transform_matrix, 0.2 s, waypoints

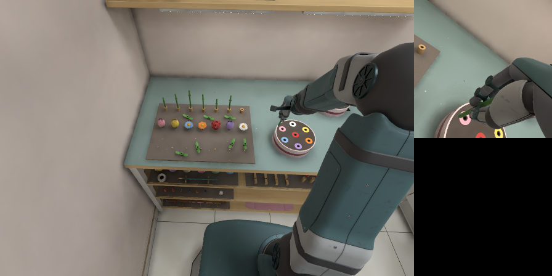R 579 -47 168, 1 0 -100, 99 -12 1, 0, tips 15 40 124, 24 54 126, 7 54 126. Camera 11 183 790, 56 8 -82, 14 -99 0
matrix: 0.125 0.992 0.008 0.579 0.992 -0.125 0.003 -0.047 0.004 0.008 -1.000 0.168; gripper: 0.000; thumb: 0.015 0.040 0.124; index: 0.024 0.054 0.126; middle: 0.007 0.054 0.126

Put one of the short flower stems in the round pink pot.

matrix: 0.132 0.991 0.005 0.551 0.991 -0.132 0.003 -0.078 0.004 0.005 -1.000 0.156; thumb: 0.015 0.042 0.124; index: 0.024 0.053 0.125; middle: 0.007 0.054 0.125
